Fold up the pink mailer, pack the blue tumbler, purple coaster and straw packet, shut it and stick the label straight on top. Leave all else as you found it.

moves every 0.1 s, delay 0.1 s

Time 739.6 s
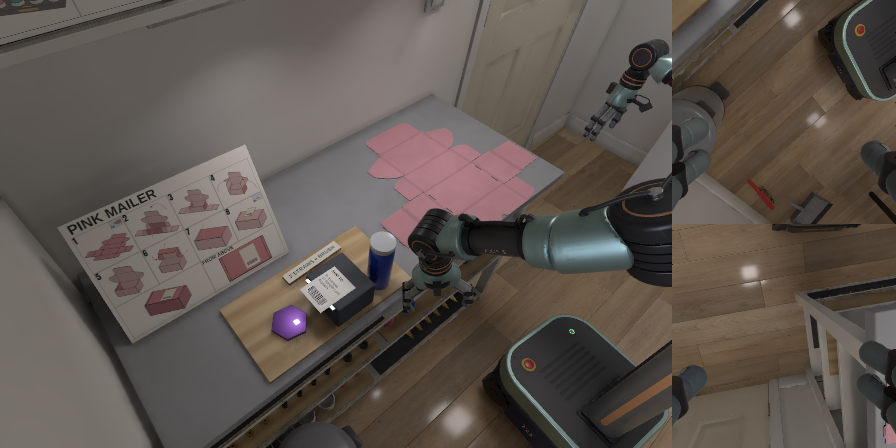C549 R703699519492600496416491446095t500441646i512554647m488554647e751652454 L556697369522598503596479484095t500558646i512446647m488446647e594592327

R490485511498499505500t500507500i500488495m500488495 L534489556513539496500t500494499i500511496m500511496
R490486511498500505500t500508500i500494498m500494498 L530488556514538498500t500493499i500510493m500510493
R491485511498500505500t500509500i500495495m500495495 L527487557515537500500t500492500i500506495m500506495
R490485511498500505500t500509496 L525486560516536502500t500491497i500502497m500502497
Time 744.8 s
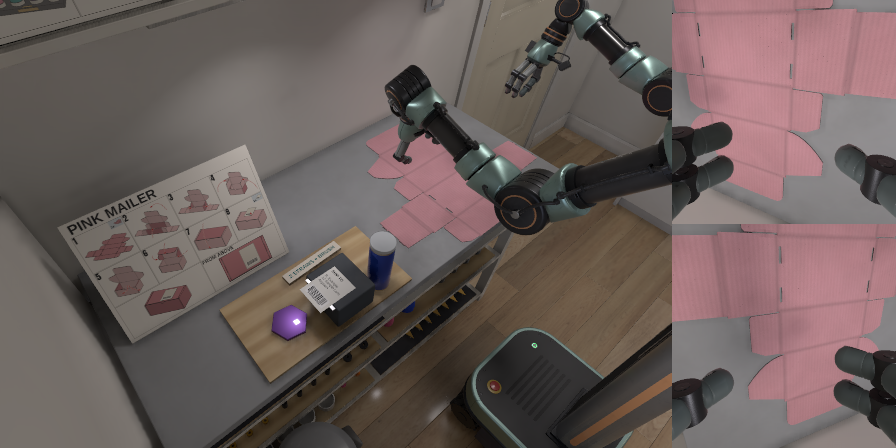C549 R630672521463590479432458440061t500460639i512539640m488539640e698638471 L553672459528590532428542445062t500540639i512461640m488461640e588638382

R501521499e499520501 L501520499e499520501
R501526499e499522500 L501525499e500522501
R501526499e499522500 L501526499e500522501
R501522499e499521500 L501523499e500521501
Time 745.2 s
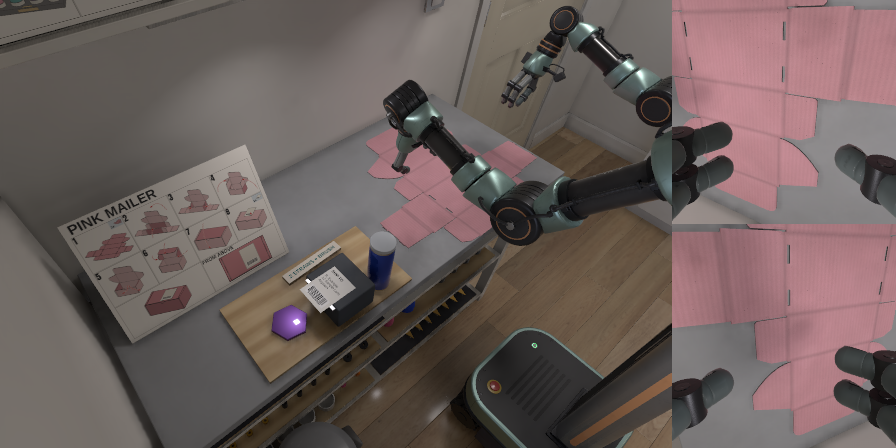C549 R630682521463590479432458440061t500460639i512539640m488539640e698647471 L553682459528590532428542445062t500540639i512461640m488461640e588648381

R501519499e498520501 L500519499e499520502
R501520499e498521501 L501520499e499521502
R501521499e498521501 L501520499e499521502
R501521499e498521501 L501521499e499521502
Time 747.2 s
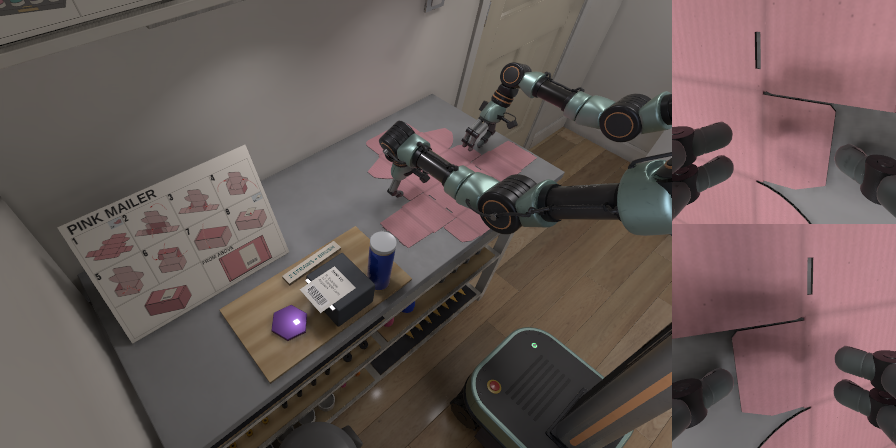C549 R611720521465591478430459441061t500460639i512539640m488539640e682657472 L556720477529591529428541444062t500540639i512461640m488461640e589656398

R501506499 L502506500
L501502499
hold
R500502498t500498501 Lt500501501
Rt500497502
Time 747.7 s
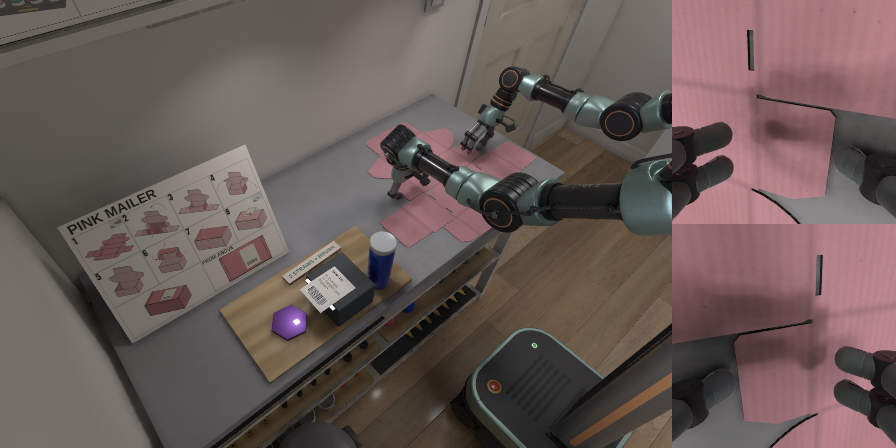C549 R611721521465591479430460441060t500462638i512539640m488539640e681657472 L556721477528592529427540444061t500539638i512461640m488461640e589655398

R499501496500500502500 L503500500502500499500t500502501
R497500494500499503500 L505500501503500499500t500502501
R495501493t500497501 L507500502t500502501
R494502493t500497501 L508501503
R496502494 L506501503t500502501
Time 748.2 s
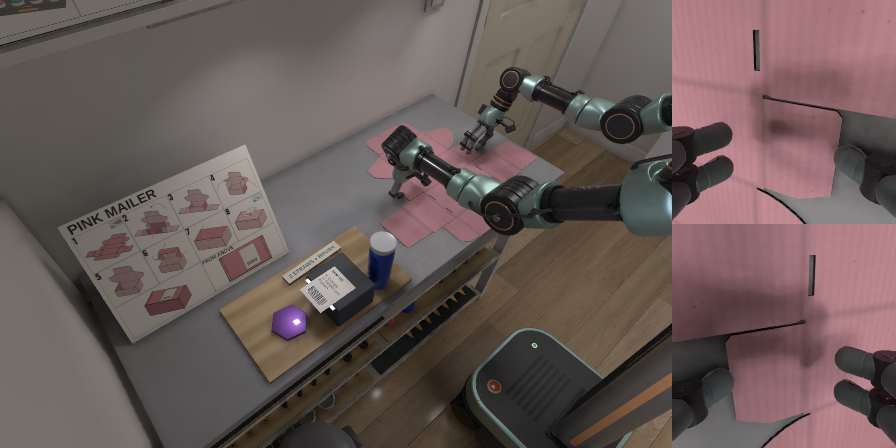C549 R610721520464591480431459440061t500460639i512539640m488539640e682658471 L557721478528591532427541445062t500540639i512461640m488461640e590657398

R498502495 L504501502
R499501496498500501500 L504499501
R499498496498500502500 L503497501501501498500t500500501
R499495496498500502500t500501501 L503494500502501498500
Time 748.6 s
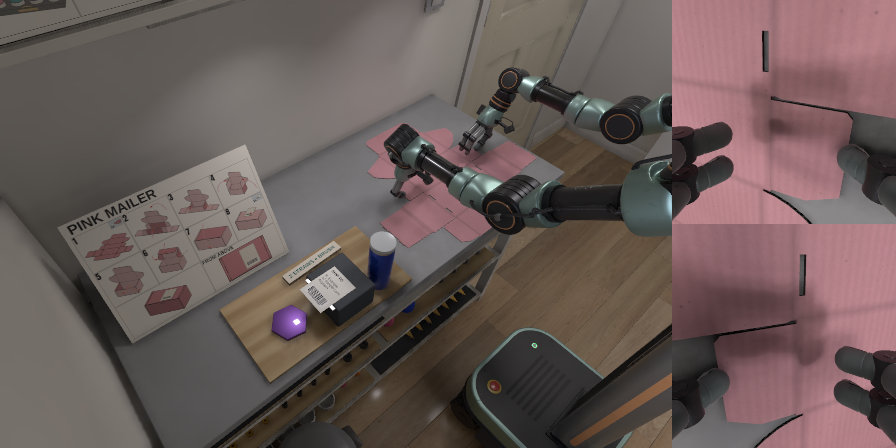C549 R609720519464591480431459440064t500457639i512539640m488539640e681658470 L558721479528591531427541445064t500542639i512461640m488461640e591657398

R499491496498500502500t500503500 L503490500502500498500t500498500
R499487496498500502500t500504500 L504487500502500498500t500497500
R498485495498500503500t500505499 L505484502502500498500t500495499
R495484494498500503500t500506499 L508484504503500497500t500494499
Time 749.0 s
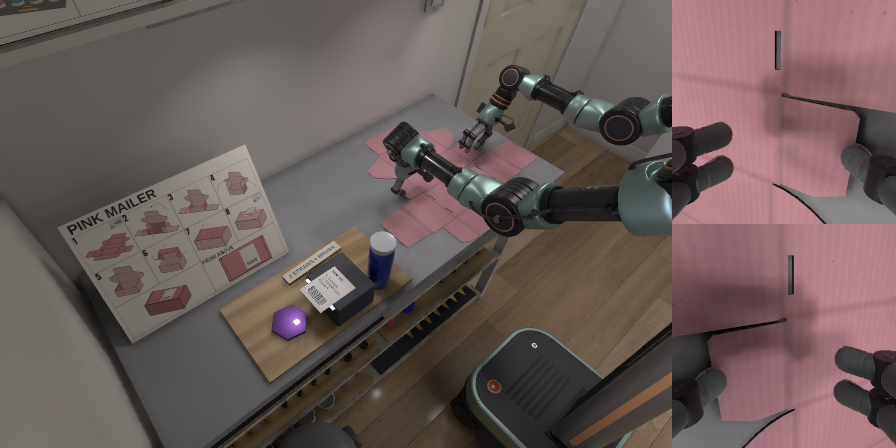C549 R608718519462590478432457441066t500455640i512539640m488539640e682659470 L559718479530590533428544446067t500545640i512461640m488461640e591658397

R493484492497500503500t500508499 L510484506503501497500t500492499
R489485490497499503500t500510499 L513486508503501497500t500491498
R487488487497499504500t500512499 L515488510503500496500t500489498
R484491485497499505500t500513498 L518492513503500495500t500487498
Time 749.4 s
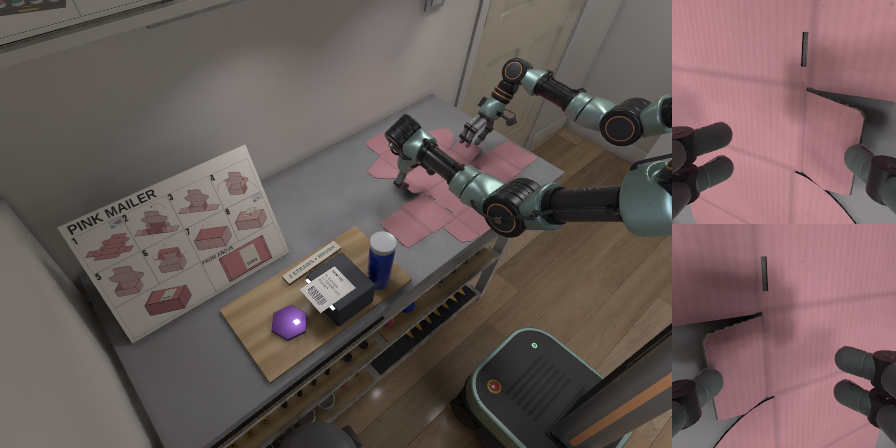C549 R606711517460588476433454442069t500453640i512539640m488539640e681658470 L561711481532588535429546448069t500547640i512461640m488461640e592658397

R481497483496499505500t500515498 L520497514503501495500t500487499
R480503483495499504500t500514499 L520504514503501495500t500489500
R483509484495500504500 L517508512503501495500
R487509486496500504500t500497503 L515508510503500495500t500504503
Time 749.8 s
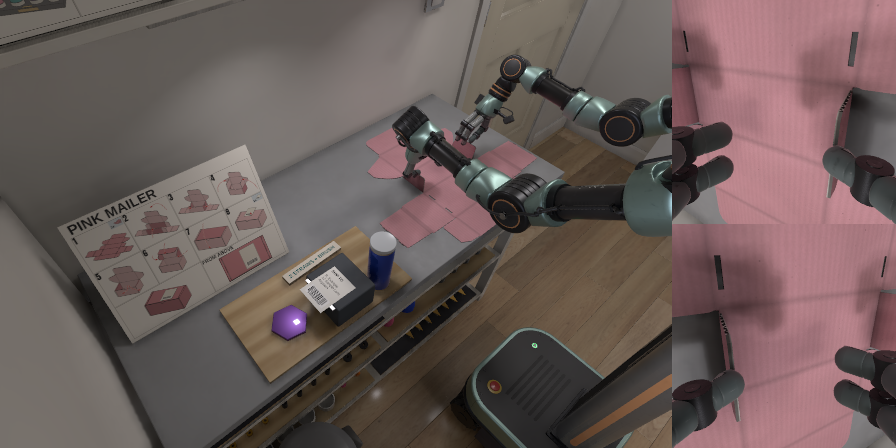C549 R599708512456586473436449443049t500473635i512539640m488539640e678658467 L568708486536585538430551450050t500528635i512461640m488461640e595657400

R490508488497500504500t500491504 L513508508503500496500t500509504
R493510490496500505500t500488504 L511510506504500495500t500512504
R495513492495499507500t500487503 L509512504506501494500t500514504
R497512495494499508500t500491501 L505511502507501493500t500510502
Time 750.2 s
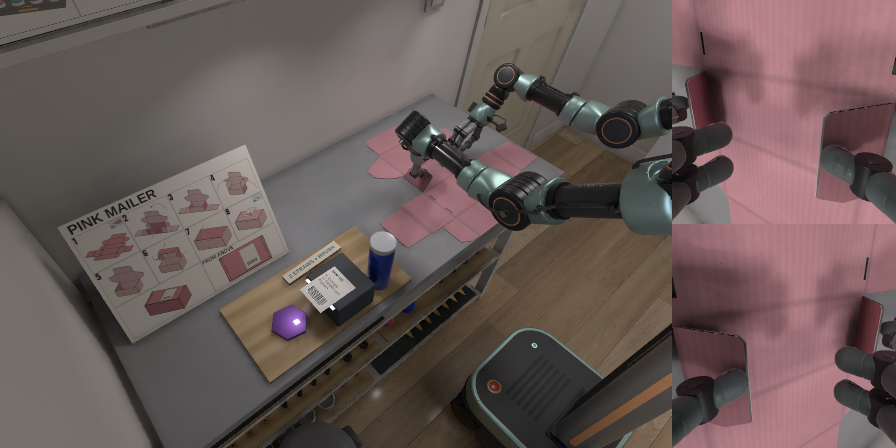C549 R594712507450581469440442445056t500465639i512539640m488539640e678658467 L573712490541581542434558453057t500535639i512461640m488461640e595657401

R499511498495499508500t500493500 L503511500507501493500t500507501
R501510499497500505500 L501510499t500505500
R501508499t500496500 L501508498t500503499
R501505499 L501505498
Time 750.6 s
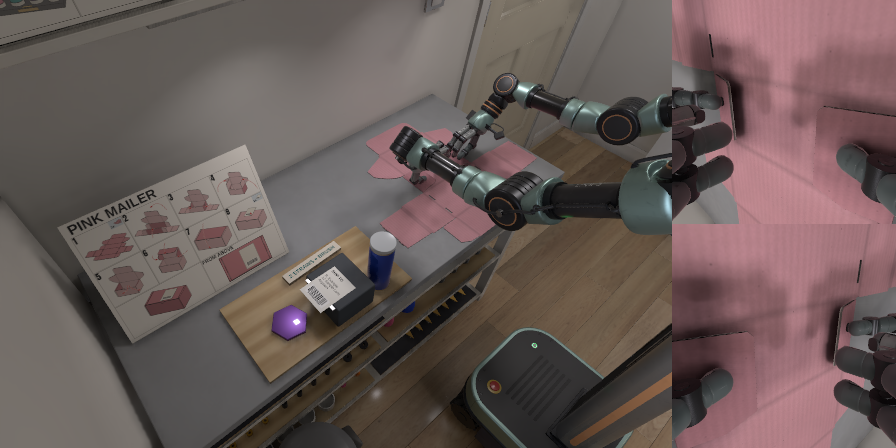C549 R594716506444575464445434448062t500459639i512539640m488539640e679657469 L574716491547574547438566458064t500542640i512461640m488461640e593656400

R501502499500500501500
R501501499 L501501499t500502500
R502499500500500500500 L500499499
R505488503502500497500 L496488495497499502500
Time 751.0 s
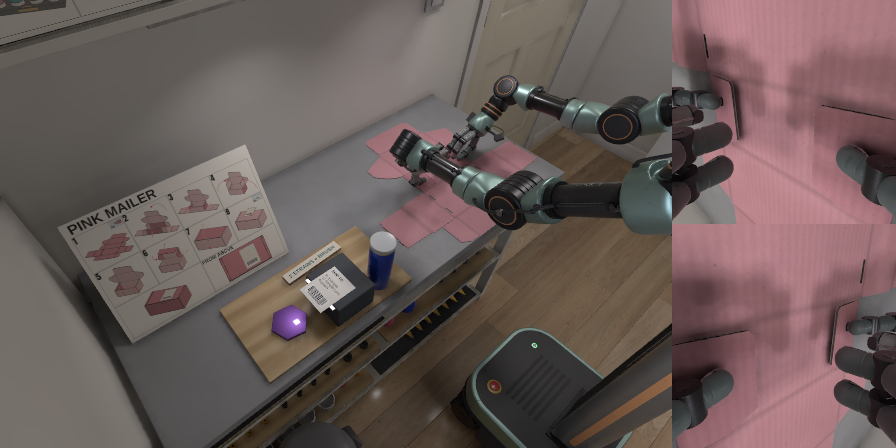C549 R594717506443574464446434448061t500460638i512539640m488539640e679657469 L574717491547574547438566458063t500541639i512461640m488461640e593656400

R511476508504501493500 L490475491495499505500
R517470513507501491500 L484470485493499508500
R525475515507501490500t500501500 L480475479491499509500t500499500
R536486515505500491500t500503500 L478487468492499507500t500498500
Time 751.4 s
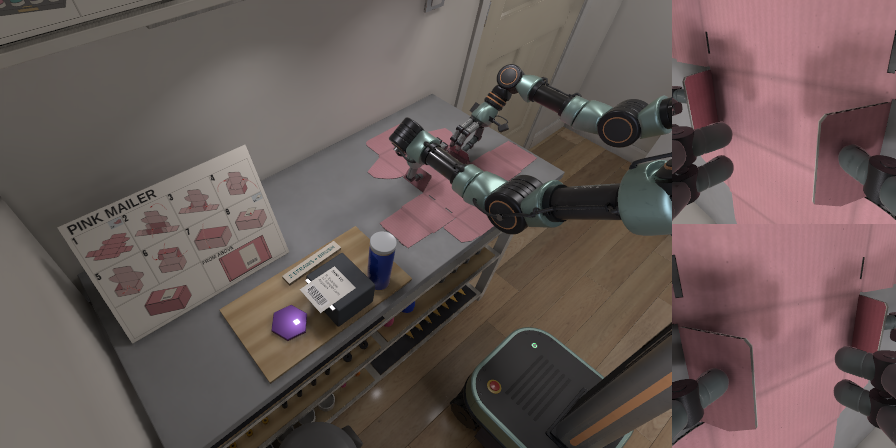C549 R599708511451582470439443445065t500457639i512539640m488539640e681659468 L568708486540581542433557452065t500543639i512461640m488461640e593658398

R545495514503500493500 L477496459494500504500
R550501512501500494500 L478501453495500503500t500498500
R551501511501500495500 L479500452495500502500
R551500510501500495500 L480500452495500502500
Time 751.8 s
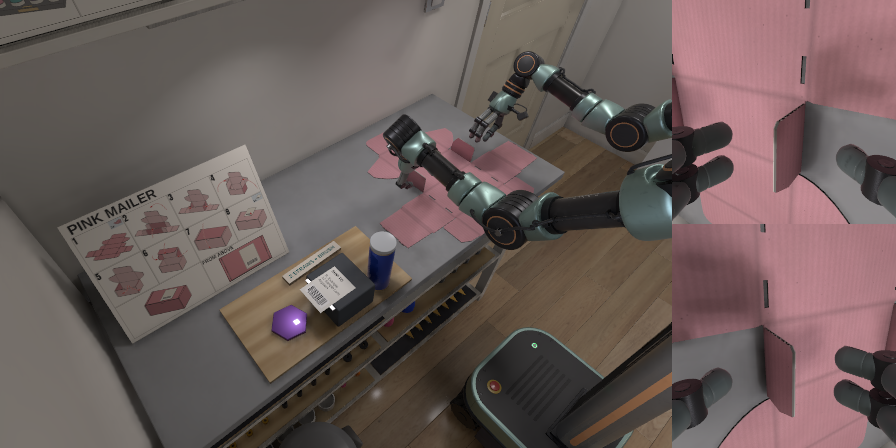C549 R615707516459587473434451443062t500459639i512539640m488539640e688663469 L560707472535587535430549448063t500541639i512461640m488461640e591663390

R552502511501500495500 L479502452495500502500
R551507511500500495500 L479507452495500501500
R548513510500500495500 L480513455496500501500
R541520507500500496500 L484521461496500501500
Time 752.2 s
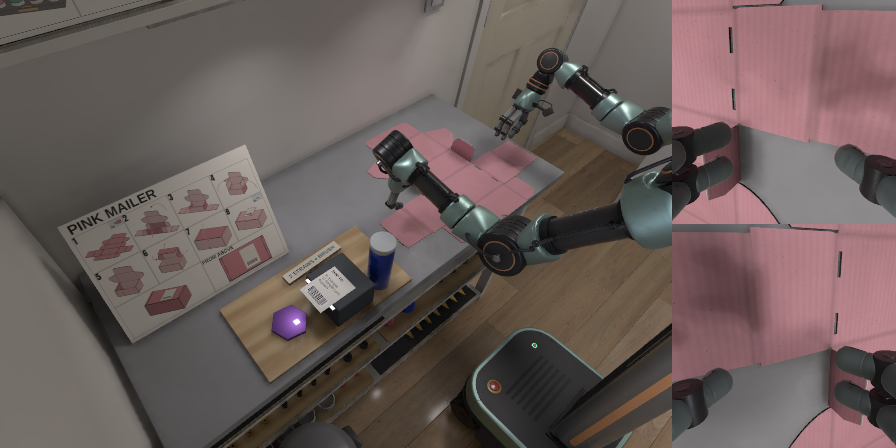C549 R638709521465590474430457443062t500459639i512539640m488539640e706667472 L550709450532590529429543444062t500540639i512461640m488461640e585667374

R532525504 L489526470
R519524501 L495523482
R508516500500500499500 L498516492499500500500
R501508500 L501508498
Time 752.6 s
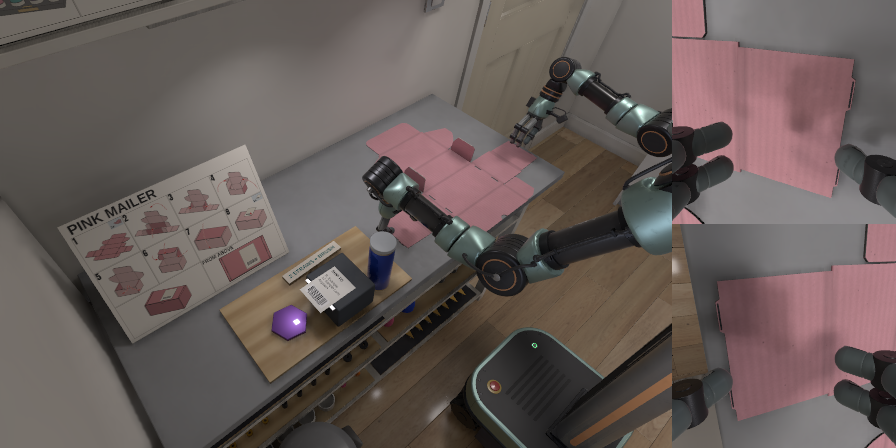C549 R649718523468591474429459443062t500459639i512539640m488539640e712668471 L546717440532591526429541443062t500540639i512461640m488461640e584668369

hold
R500499499
hold
hold
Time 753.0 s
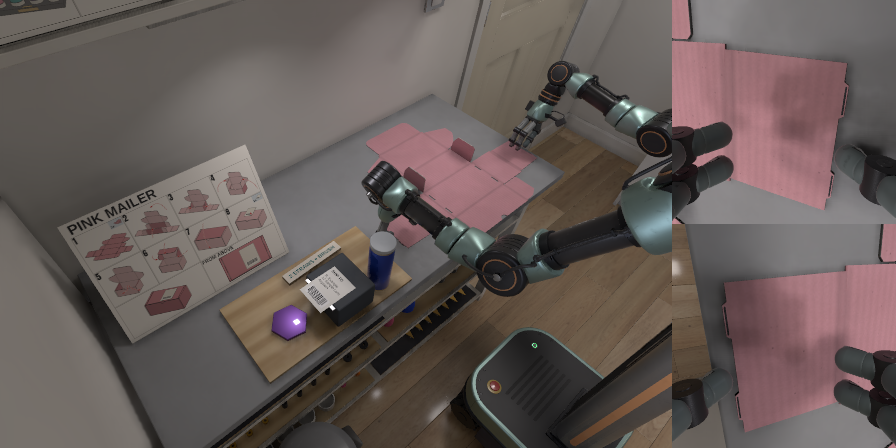C549 R649720523468591474429459443062t500459639i512539640m488539640e711668471 L546720440532591525429541442062t500540639i512461640m488461640e584668369

hold
L500499499
R500498499
R500498499 L500498499
hold
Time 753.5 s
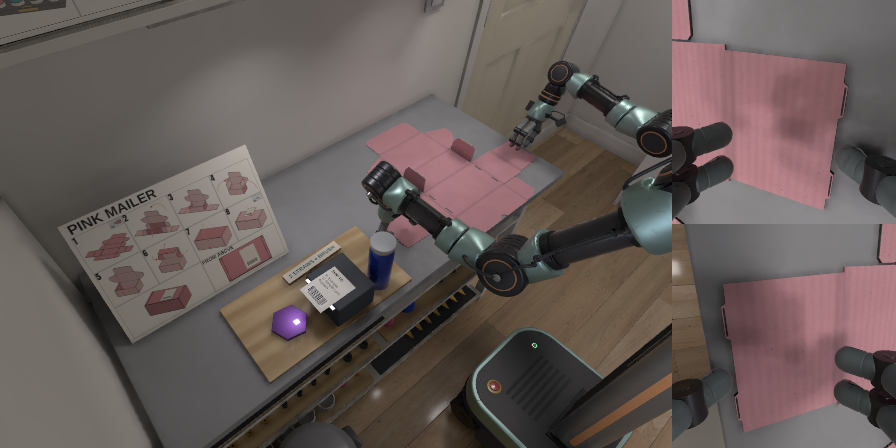C549 R649720523469591474429459443062t500459639i512539640m488539640e711668471 L546720439532591525429541442062t500540639i512461640m488461640e584668369

hold
hold
R500503498 L500503500
R500506496 L500506500500501500500
R499505495 L503505501
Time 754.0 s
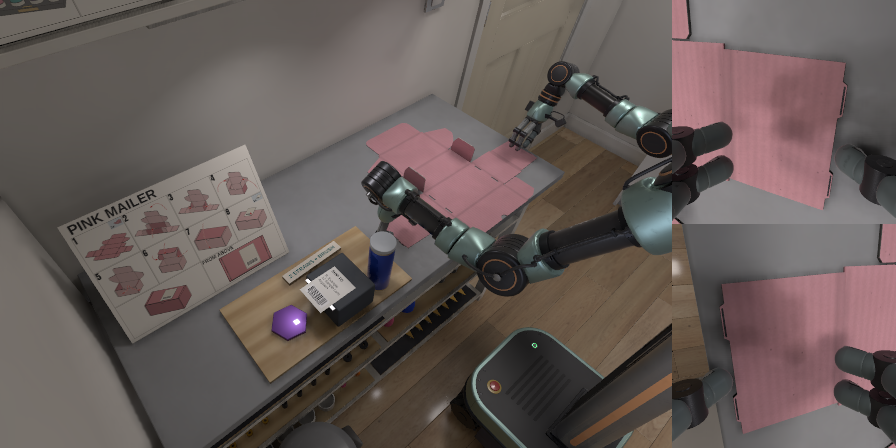C549 R649721523469591474429459443062t500460639i512539640m488539640e711669470 L545721440532591525429541443062t500540639i512461640m488461640e584668369

R497502495 L505501502
R496501495 L506500503
R495501495 L505500503
R496501496 L504500503
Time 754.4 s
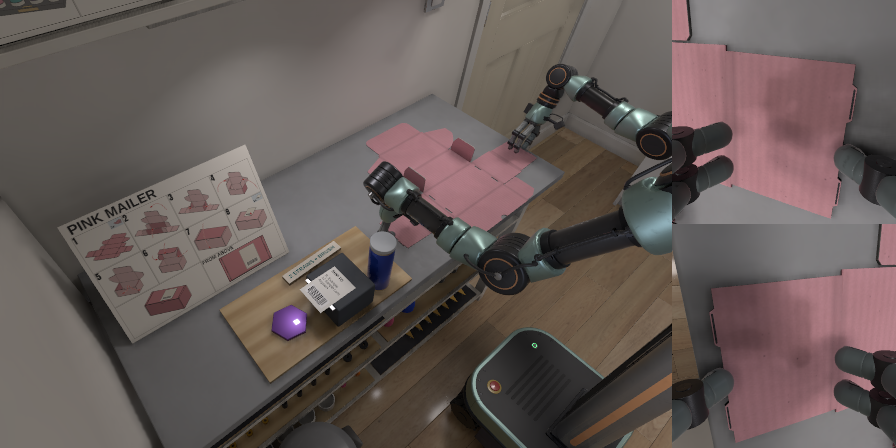C549 R648721521469592475429460442062t500460639i512539640m488539640e710669469 L547721441532592525428540443062t500540639i512461640m488461640e585668370

R497501496 L504500502
R497500497 L503499502
R498499497t500502501 L503498501t500499501
R497496497 L503495501501500499500t500498501
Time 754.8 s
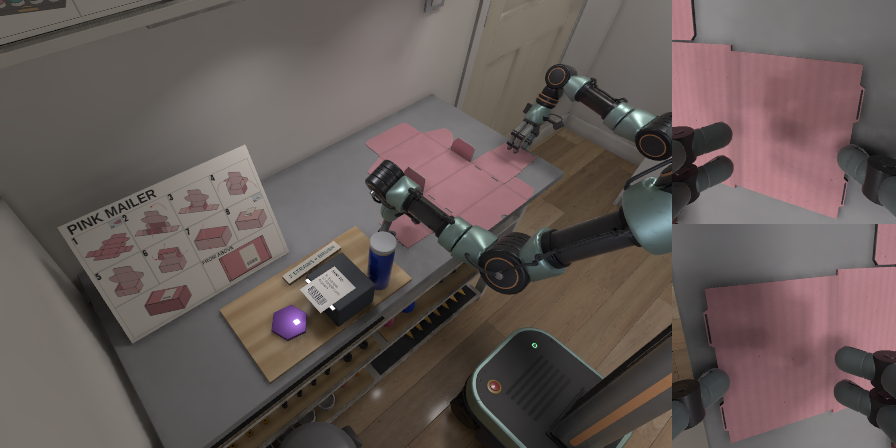C549 R647721521469592475428461442064t500458639i512539640m488539640e710669469 L548721441531592525428540443064t500542639i512461640m488461640e586668371

R498493496499501502500t500503500 L503492501
R498488496t500504500 L503488501501500499500t500496500
R498484496499500502500t500506499 L504484502t500494499
R495480495498499502500t500507499 L506480503502500498500
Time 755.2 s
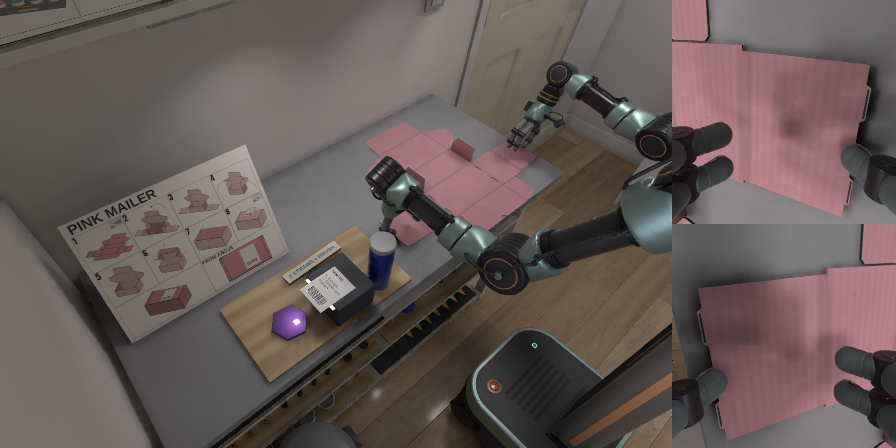C549 R647717520468591475429459443066t500456640i512539640m488539640e710669469 L548717442532591525429541443067t500544640i512461640m488461640e585668370

R492478493t500508499 L509478506t500492498
R489477490498500502500t500509499 L512477509502500498500t500491498
R486478487498500503500t500510498 L515478511502500498500t500490498
R482480484t500512498 L518480514503500497500t500489499
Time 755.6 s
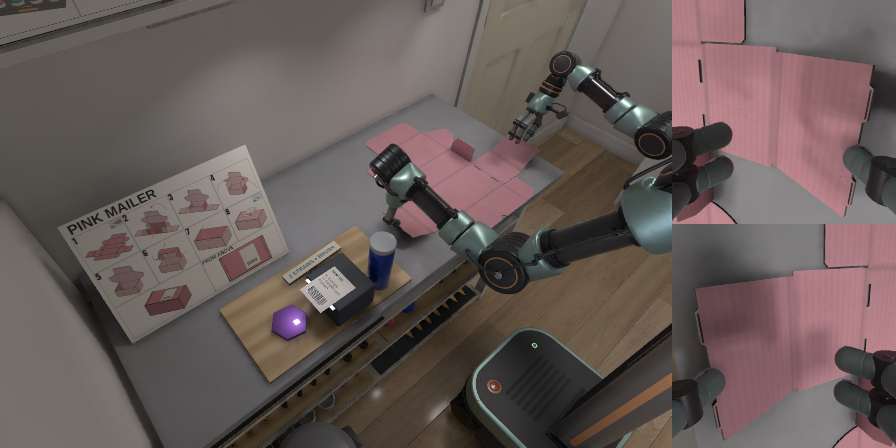C549 R644709518467591474429458443067t500455640i512539640m488539640e709669470 L551709443533591526429542443068t500545639i512461640m488461640e585668370

R479484482497500503500t500513498 L521484516t500488499
R476490480496500504500t500514498 L524490519503501496500t500487499
R475497479 L526496521503501495500t500488499
R476504480496500503500t500505501 L524503520t500494501
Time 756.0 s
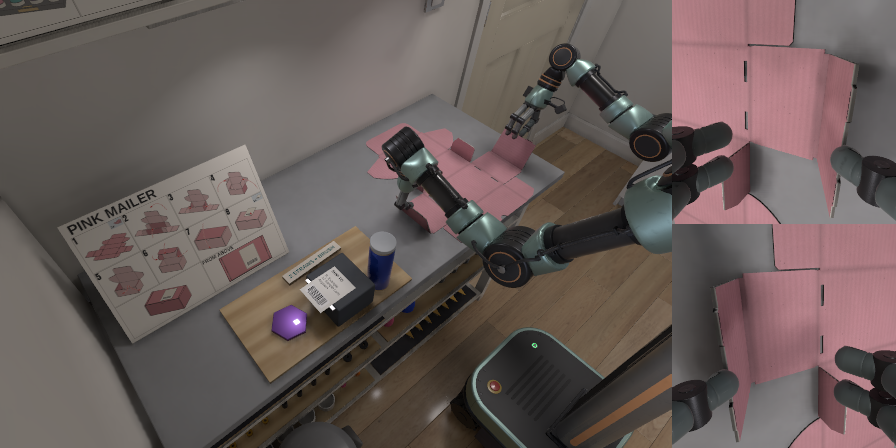C549 R637701512465590473430456444054t500467636i512539640m488539640e704669468 L558701449534590528430544444056t500534636i512461640m488461640e588668375

R479506482497500503500t500497503 L521506517502500496500t500502503
R484507486t500492505 L517507513t500508504
R488505489498500502500t500489504 L513504509t500511504
R495491494t500486504 L506491504t500513504
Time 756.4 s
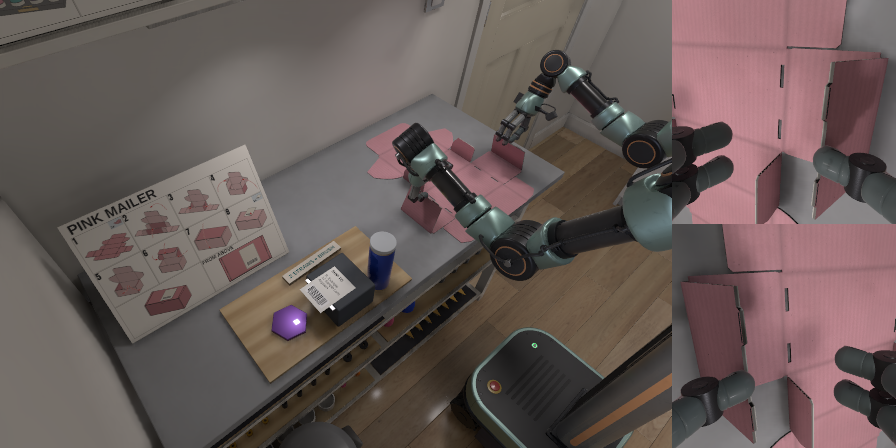C549 R628702505462588470432452445049t500473636i512539640m488539640e698671462 L567702456538588530431548445050t500527636i512461640m488461640e595670380

R502479496499500500500t500485504 L503479498t500515504
R516487486t500487503 L510487482t500513502
R528506472500500501500t500495500 L521505466501500499500t500505500
R535519463t500500499 L529519458t500500499
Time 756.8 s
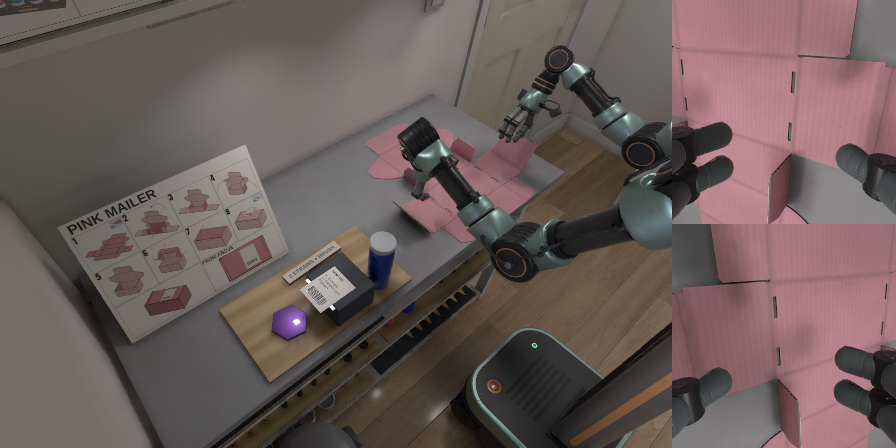C549 R631698502463588470431452446064t500458640i512539640m488539640e699671462 L569698453538588530432548445065t500542640i512461640m488461640e595671378

R533524463499500501500t500503499 L530524460501500499500t500497499
R519532468 L527532474
R507539473 L525539488500500500500
R498534481500499499500 L519534498
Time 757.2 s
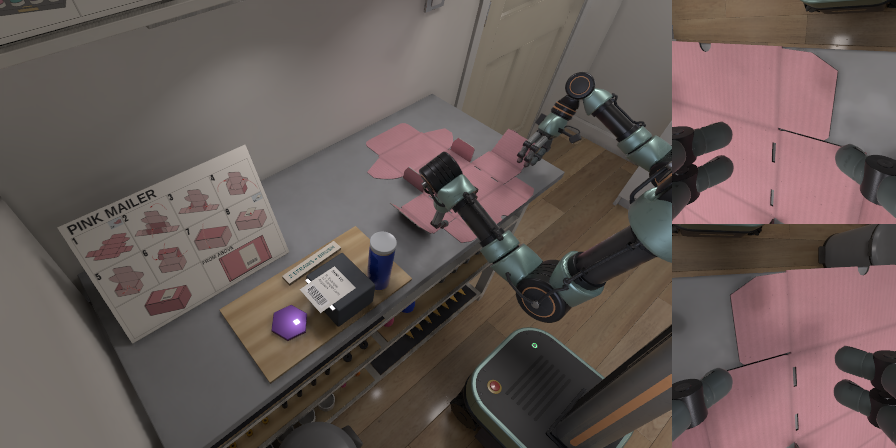C549 R642710488461587469432450446062t500460639i512539640m488539640e713679449 L581710439539587531432550446062t500540639i512461640m488461640e605678362

R497525488501500499500 L513525501499500501500
R498512494 L507512501
hold
R501499499 L501499499
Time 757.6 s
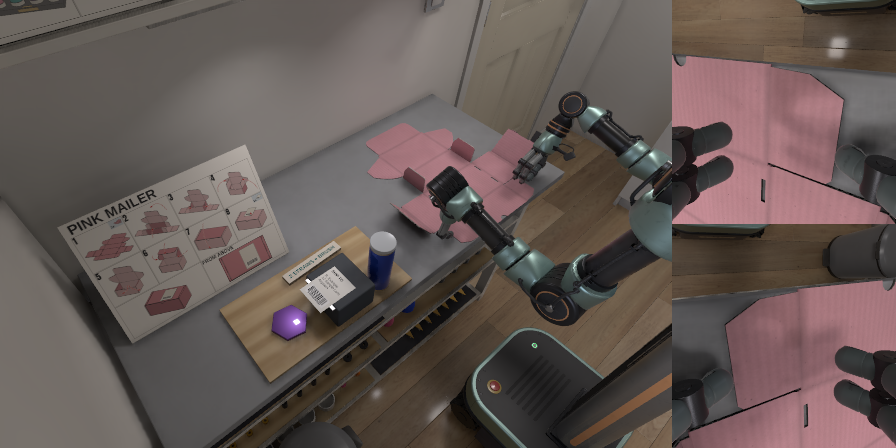C549 R641719484462587470432451446062t500460639i512539640m488539640e713681440 L585719439538587530432548445062t500540639i512461640m488461640e613680361

hold
R500500499 L500500499
R500503499 L500503499
R500506498 L500506498
R498505497 L502505500
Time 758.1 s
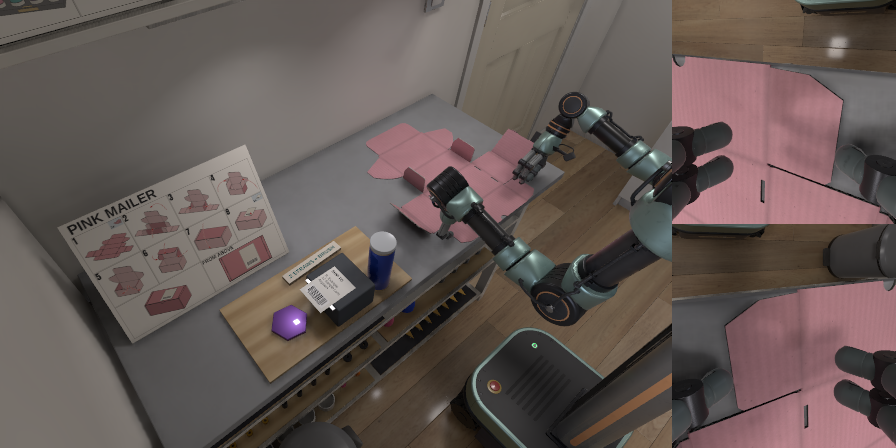C549 R640719483462587470432451446062t500460639i512539640m488539640e713681440 L585719439538588530432548445062t500540639i512461640m488461640e613680360

R496501496 L504502502
R495500495 L506500504
R495500495 L506500504
R496500495t500498501 L505500503t500501501
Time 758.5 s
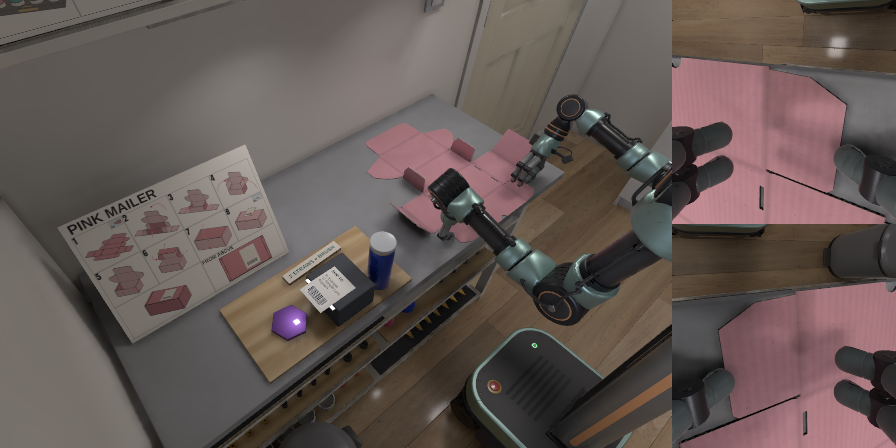C549 R639720482462588470431452446061t500461638i512539640m488539640e711681439 L587721440538588530432548445062t500539638i512461640m488461640e614680361

R496500496 L504500502
R497499497t500501501 L503498502501500498500
R498497498498499502500 L503496501502500497500t500498501
R499494498497499503500t500503501 L502493501502500497500t500497500
